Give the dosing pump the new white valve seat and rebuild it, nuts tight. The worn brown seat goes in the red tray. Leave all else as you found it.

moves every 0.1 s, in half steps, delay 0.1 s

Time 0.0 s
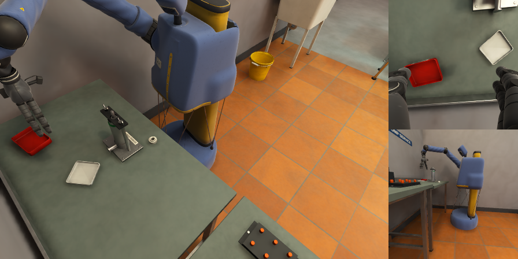C549 R354670404501600499561499421152t500408677i515590678m485590678e365572516

R503498500
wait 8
R504496501t500501500i500499500m500499500
R514496505500492500500t500509500i500491500m500491500
R526494509500482500500t500512500i500488500m500488500
R540490513500472500500t500511499i500489499m500489499
R550488516500466500500t500508499i500490499m500490499
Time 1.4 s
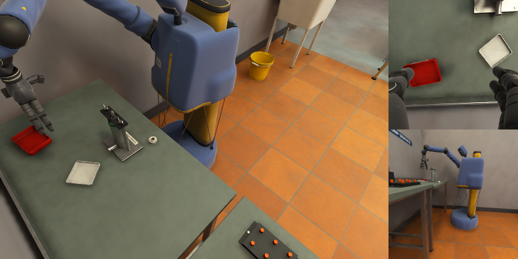C549 R357670405501600499568499426138t500419677i515579679m485579679e365570518

R553488518500464500500t500506500i500489500m500489500
R553490518500462500500t500506500i500488500m500488500
R552490517500462500500t500506500i500488500m500488500e518478513
R553490518500462500500t500507500i500488500m500488500
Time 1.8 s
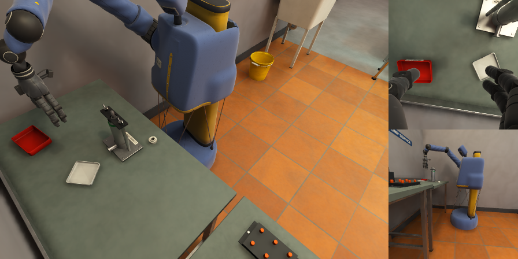C549 R366668409500600499583499444119t500426677i515567678m485567678e367566521

R553488518502462501500t500508500i500488500m500488500
R553488518500462500500t500509500i500495500m500495500
R553488515501464498500t500509500i500495500m500495500
R552488517501464498500t500509500i500496500m500496500
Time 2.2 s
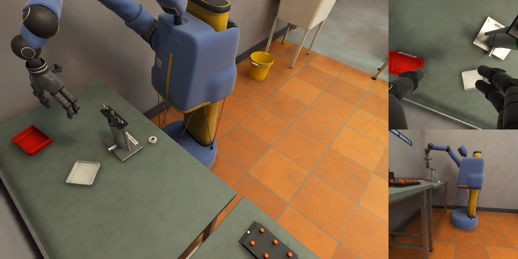C549 R378666413500600499596500472094t500437677i515554678m485554678e372560526

R553490518501462498500t500509500
R555490519500462500500t500505500i500494500m500494500e520480514
R553488518500462500500t500500499i500499500m500499500
R553488518500462500500t500504500i500498500m500498500
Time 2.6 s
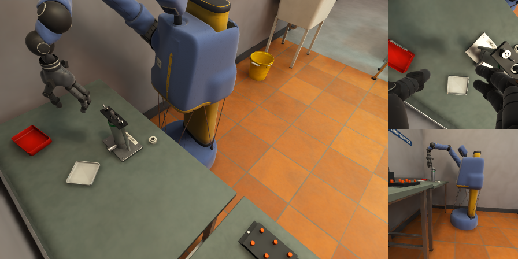C549 R387664416500600499600500496081t500446677i515550678m485550678e375557528

R552488517501462498500t500502500i500502500m500502500
R552488517501462498500
R553490518501464498500
R554488517500462500500e524480512
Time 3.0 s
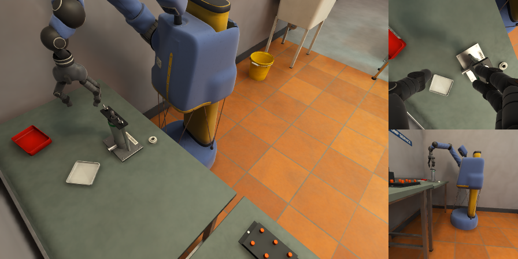C549 R399662421500600500596500526079t500448677i515550678m485550678e380552532

R553488518500462500500
R553490518500462500500
R553490518501462498500
R552492517501464498500
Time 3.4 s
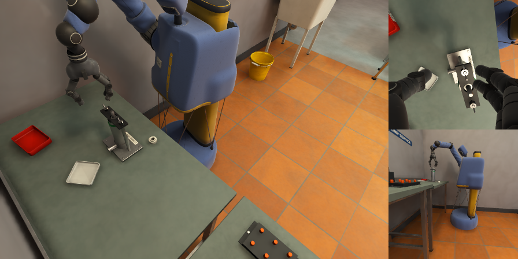C549 R408660424499600499587501549080t500448677i515550678m485550678e384549534

R550500516500466500500
R544512514500470500500
R530526509500480500500e503502492
R517536504501490498500
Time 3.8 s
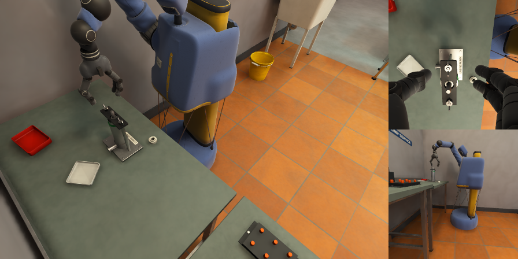C549 R418661428499600499573501569080t500448677i515550678m485550678e387547536

R506524502
hold
hold
hold
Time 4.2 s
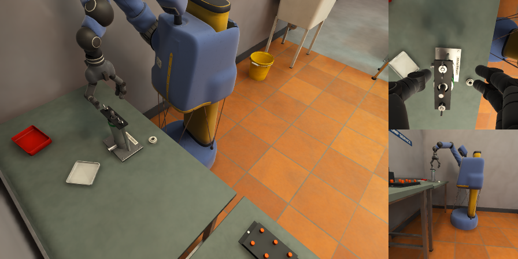C549 R419666428500600500569500572080t500448677i515550678m485550678e386548534

hold
hold
R504498498
hold
hold
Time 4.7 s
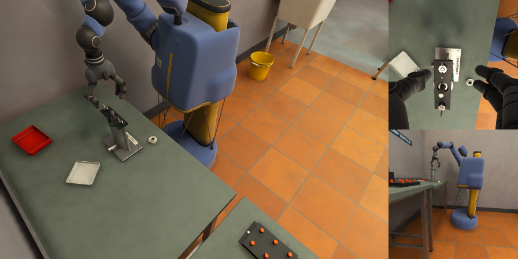C549 R419666428500600500569500572080t500448677i515550678m485550678e386548534

hold
R508500496
R511504491
R510516493
R505528496
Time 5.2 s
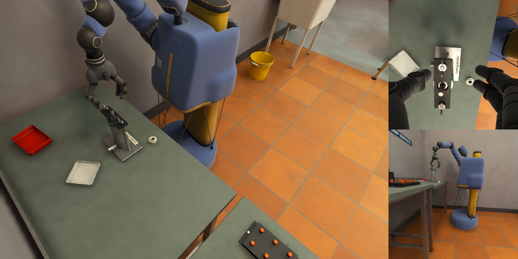C549 R420666427500600500569500572080t500448677i515550678m485550678e386548533

R503532500
R503524500
R504512501
hold
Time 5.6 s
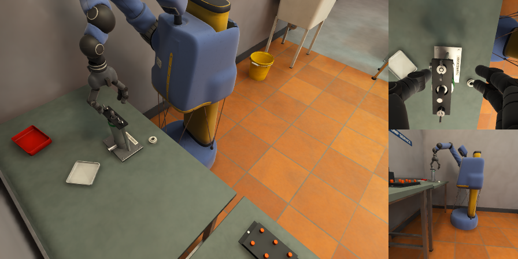C549 R421672427500600500570500572080t500448677i515550678m485550678e384551530

hold
hold
R512500504502498501500
R523500506
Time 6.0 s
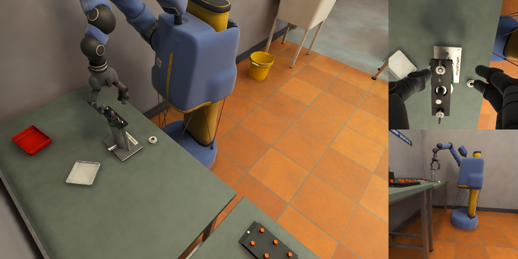C549 R421673427500600500569500572080t500448677i515550678m485550678e384551530

R531498505
R531498505e510496497
R532498513
R533498526
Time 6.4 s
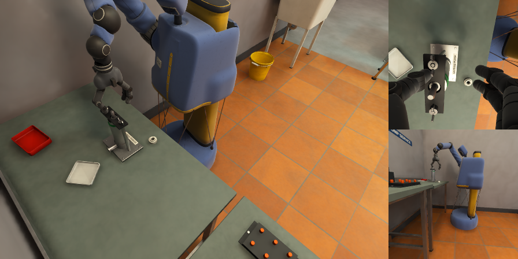C549 R426673428500600500569500572082t500445677i515550678m485550678e386550529

R519498546t500504500
R498498558
R468496548t500505500
R444498524e474502536
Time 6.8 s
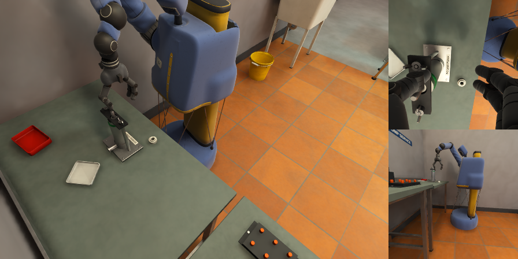C549 R428673437499600500568500573080t500448677i515550678m485550678e382549537

R442498485e490504507
R459498454t500498500e503506475
R494500439t500496500e516506453
R526498443t500495500
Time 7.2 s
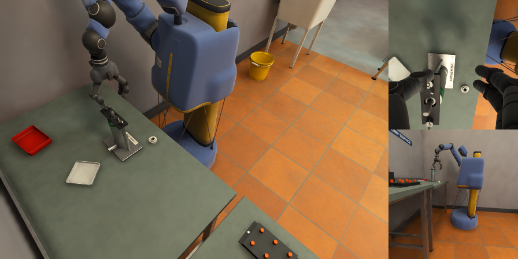C549 R418672434500600500569499573076t500452676i515550678m485550678e382550534

R554498469t500495500
R566496500
R553496535
R527496556e486494537
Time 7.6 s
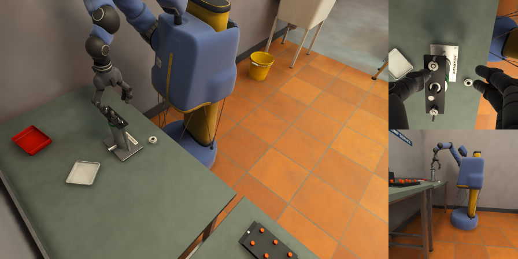C549 R428672429500600501569500572083t500444676i515550678m485550678e385550530

R487498560t500504500e474496550
R458498546e468500548
R441498510t500503500e474506526
R444500475e488508496
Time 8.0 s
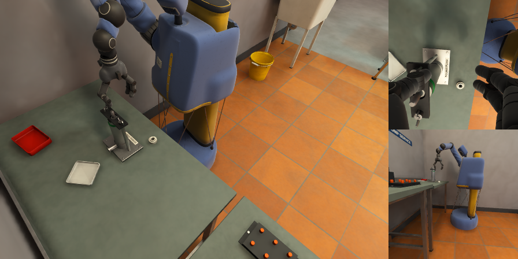C549 R424672440500600500568500573079t500449676i515550678m485550678e381549539

R471500448t500499501e506508465
R502498438t500497501e519506450
R538498451e526504453
R559498476t500497500
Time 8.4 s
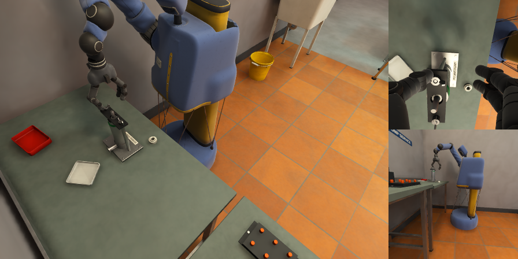C549 R419672431500600501569499572078t500450677i515550678m485550678e382550533

R561496514t500498500
R548496544
R513496561t500502500
R480498559t500504500e471496551
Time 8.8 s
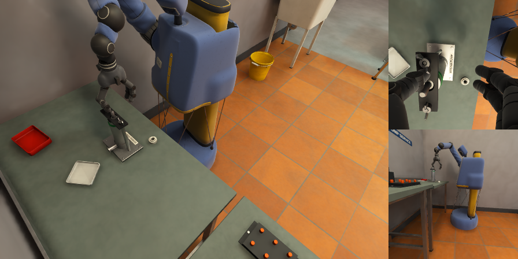C549 R429672432499600500569500572084t500444677i515550678m485550678e385550531

R448498535t500504499e473500542
R438498500e480504518
R452500464e494510484
R479500441e512508459
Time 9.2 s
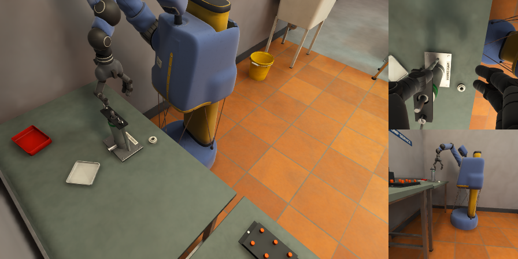C549 R421672439500600500568500573077t500451676i515550678m485550678e380549539

R516500440t500496500
R547496455t500496501
R561496490t500497501
R560496523
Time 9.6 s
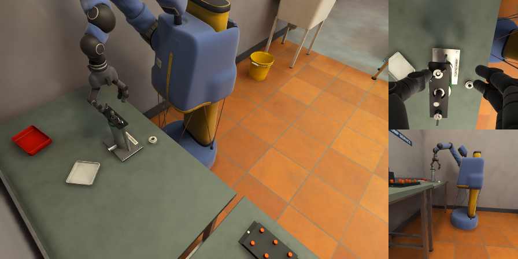C549 R424672428500600501569499572081t500446677i515550678m485550678e385550529

R535498552e490494532
R505498562t500503500e478494548
R468498551t500504500e470498550
R441498527
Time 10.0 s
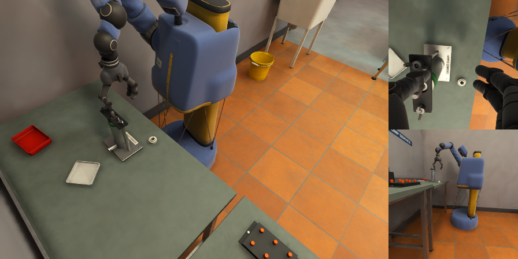C549 R429672437499600500568500573081t500447677i515550678m485550678e382549537

R442498488
R458500455
R492500438
R525498441t500497499e529504449
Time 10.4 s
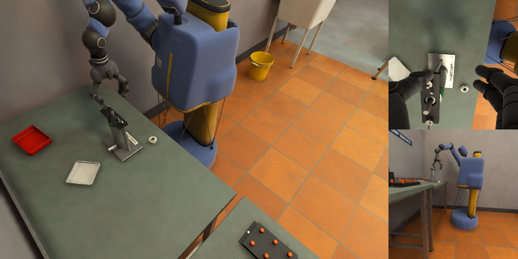C549 R418672434500600500569499573077t500451677i515550678m485550678e381551534

R554496469t500497499e528498464
R564496499t500498499e517496483
R552498534e499496512
R529498555t500502500e483496534
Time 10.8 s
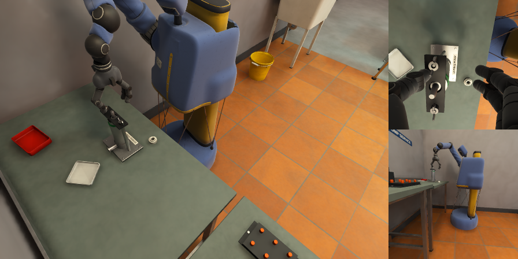C549 R426671429500600501569500572082t500445676i515550678m485550678e385550529

R490498559t500501501e471498548
R459498544t500501501e466500547
R444500509e475506524
R447498475e489508495
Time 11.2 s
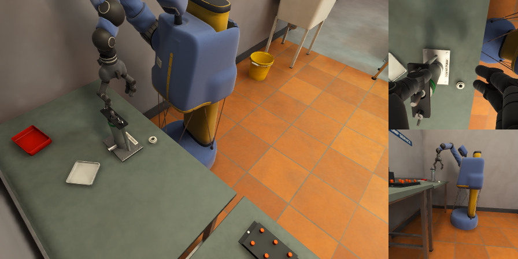C549 R425671439500600500569500572080t500447677i515550678m485550678e381549538

R473498449e507508466
R501498440e519506452
R526500453e524504456
R537498475
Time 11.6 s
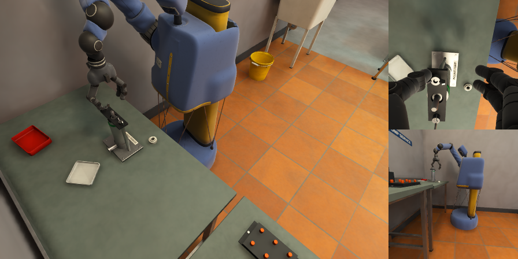C549 R419671431500600501569499573080t500448677i515550678m485550678e382551533

R535498493
R524498500
R513498502
hold
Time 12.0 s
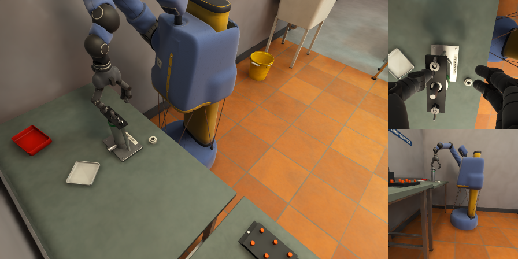C549 R425671428500600501569500572080t500448677i515550678m485550678e385551529

R504498501
hold
hold
hold
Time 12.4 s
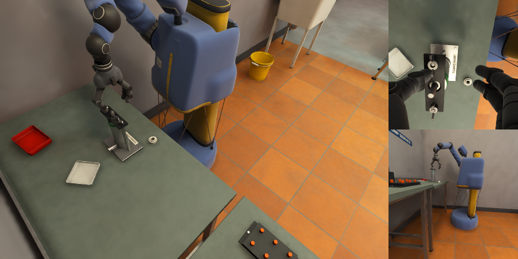C549 R425671428500600500569500573080t500448677i515550678m485550678e385551529

R492500494
R480502491500498500500t500504500i500496500m500496500
R472506487500496500500t500510491i500488488m500488488
R470508486500496500500t500512487i500488487m500488487
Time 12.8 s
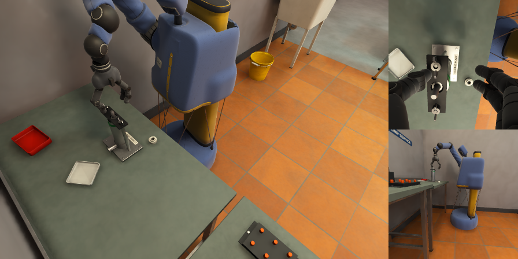C549 R422672427500600501568500573075t500450676i515548678m485548678e384551529

R472510485500496500500t500512484i500488485m500488485
R473510486499496502500t500510489i500490491m500490491
R478512489499496502500i500490495m500490495
R487512494t500504499
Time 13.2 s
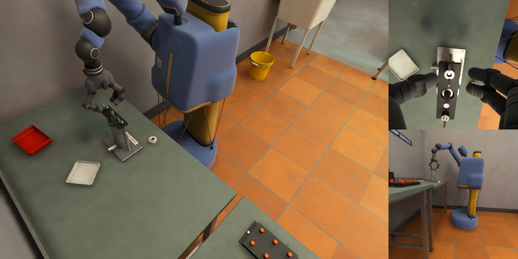C549 R416674424500600500566499575045t500465660i515532661m485532661e382553528

R495510497t500503500i500495500m500495500
R501508498t500504500i500496500m500496500e498502496
R503506500t500506500e500500497
Rt500504500i500500499m500500499
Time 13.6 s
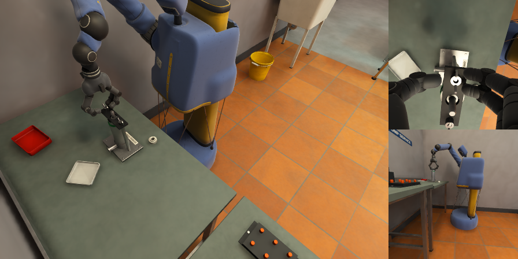C549 R414677423500600500565500576031t500471658i515524660m485524660e382553527

Rt500504499i500499499m500499499
Rt500503500i500496500m500496500
Rt500504501i500496501m500496501
Ri500496501m500496501
